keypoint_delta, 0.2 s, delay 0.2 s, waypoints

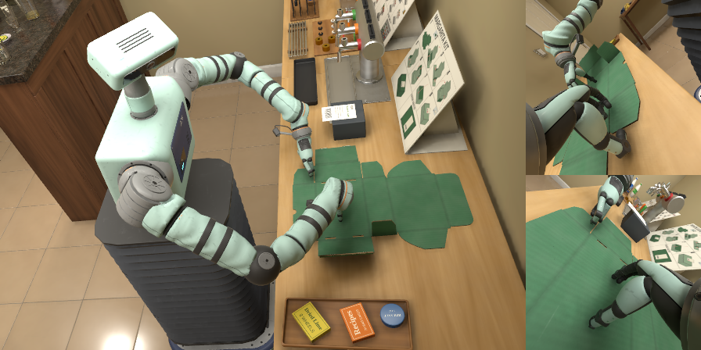R 44 1102 910, 1 100 2, 29 -2 96, 74, tips 13 -4 105, 18 82 106, 4 82 105. L -50 1113 1082, 4 98 -17, -22 18 96, 29, tips 13 -11 91, 13 -67 92, 5 -36 62. Base. Camera 1116, -13 71 70, 98 18 0

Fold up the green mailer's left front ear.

R501509500503499514493502478t500512501i500494501m500497501 L500503492499500505500499496t500500500i500500500m501500500 B500500500
